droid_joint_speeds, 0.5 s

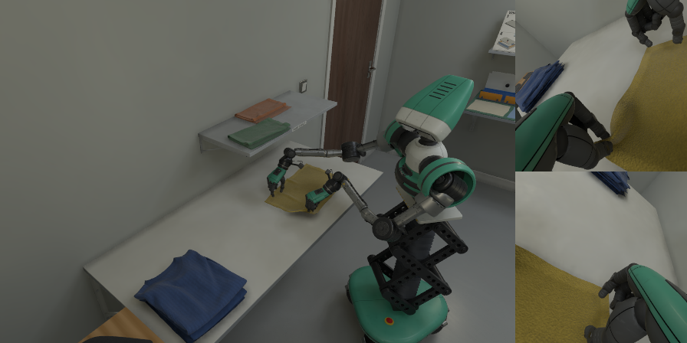R joints 53 29 -29 61 60 -67 -33, 648 -249 47, -2 -1 -100, 78 63 -2, 28, tips 15 17 125, 15 76 125, 6 44 74, -10 40 66, -21 39 60. L joints 44 1 -63 91 -10 -92 70, 499 -88 50, 16 2 -99, -97 -16 -16, 0, tips 15 -35 125, 17 -50 125, 6 -45 63, -10 -43 56, -22 -42 51. Torso joints 261. Base. Camera 788 1333 1170, -2 -85 -53, -100 4 -2

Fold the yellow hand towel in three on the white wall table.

[0.27, -0.25, -0.03, -0.59, 0.04, 0.09, -0.35, 0.71, 0.000, 0.000, 0.000, 0.000, 0.000, 0.000, 0.000, 0.000, 0.000, 0.000, 0.000, 0.000, 0.000, 0.000, 0.000, 0.00, 0.00, 0.00, 0.00, 0.00, 0.00, 0.00, 1.00, 0.000, 0.000, 0.000, 0.000, 0.000, 0.000, 0.000, 0.000, 0.000, 0.000, 0.000, 0.000, 0.000, 0.000, 0.000, 0.000, 0.000, 0.000, 0.000]
